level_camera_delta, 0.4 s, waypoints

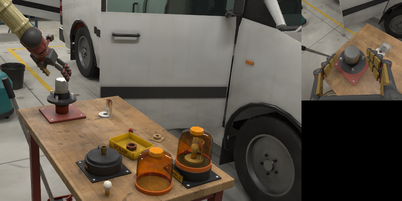R -375 518 1650, 20 71 68, 96 -1 -27, 88. Camera 723, 2 35 94, 100 -7 0

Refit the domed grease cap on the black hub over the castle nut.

R493464476499500500500
